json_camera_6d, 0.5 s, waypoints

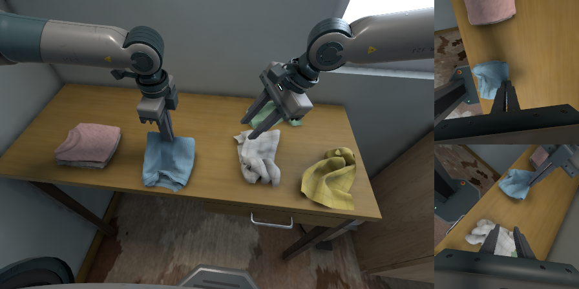R 88 -45 568, -42 51 75, -35 -86 38, 39. L -141 -24 616, 0 61 80, 16 -79 60, 4. Base. Head 7 53. Camera 1413, 0 -60 -80
{"right": {"position": [0.088, -0.045, 0.568], "rotation": [-0.838, 0.099, -0.537, -0.346, -0.857, 0.382], "gripper": 0.039}, "left": {"position": [-0.141, -0.024, 0.616], "rotation": [-0.988, -0.125, 0.091, 0.155, -0.786, 0.598], "gripper": 0.004}, "base": [0.000, 0.000, 0.000], "head": [0.122, 0.920]}

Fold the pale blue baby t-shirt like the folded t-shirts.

{"right": {"position": [0.088, -0.045, 0.568], "rotation": [-0.837, 0.099, -0.538, -0.348, -0.856, 0.383], "gripper": 0.039}, "left": {"position": [-0.145, -0.042, 0.560], "rotation": [-0.989, -0.118, 0.087, 0.146, -0.787, 0.599], "gripper": 0.000}, "base": [0.000, 0.000, 0.000], "head": [0.120, 0.919]}
